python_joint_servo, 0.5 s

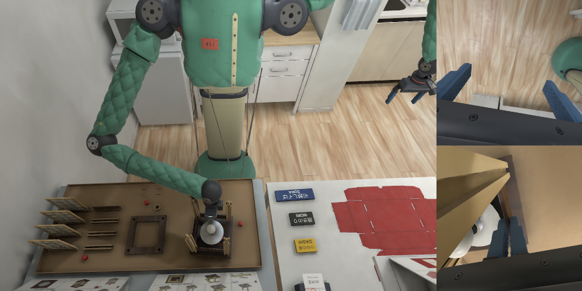R joints 44 32 -77 106 45 -86 -16, 627 -40 101, 8 -1 -100, -99 7 -8, 6. L joints 26 127 -90 114 115 -28 -28, 150 848 316, 0 0 -100, 0 -100 0, 110. Torso joints 943. Base. Camera 983 24 1146, -57 -4 -82, -2 100 -3
right.servo_j([0.769, 0.562, -1.342, 1.848, 0.791, -1.509, -0.279])
right.gripper.move(0.006)
left.servo_j([0.445, 2.220, -1.579, 1.994, 2.011, -0.487, -0.497])
left.gripper.move(0.110)
torso.move(0.943)
base.move(0.000, 0.000, 0.000)

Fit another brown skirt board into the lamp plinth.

right.servo_j([0.752, 0.554, -1.351, 1.817, 0.768, -1.477, -0.289])
right.gripper.move(0.021)
left.servo_j([0.444, 2.220, -1.577, 1.994, 2.011, -0.488, -0.495])
